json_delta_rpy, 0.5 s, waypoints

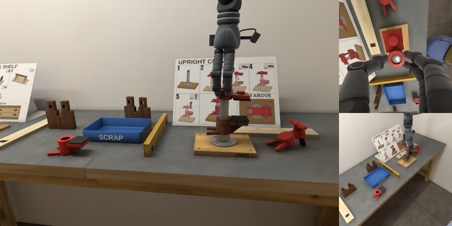R 884 -155 192, 0 1 -100, -100 -8 0, 34, tips 0 -29 176, 15 29 178, -15 27 178. Base. Camera 241 -303 311, 85 45 -29, 46 -89 -3

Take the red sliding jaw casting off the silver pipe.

{"arm": {"position": {"x": -10.4, "y": -33.5, "z": 60.8}, "rotation": {"roll": 0.0, "pitch": 0.1, "yaw": 0.5}, "grip": 0.12, "thumb": {"thumb_x": 0.0, "thumb_y": 29.0, "thumb_z": -13.0}, "index": {"index_x": 0.0, "index_y": -24.5, "index_z": -8.5}, "middle": {"middle_x": 0.0, "middle_y": -22.4, "middle_z": -7.5}}}
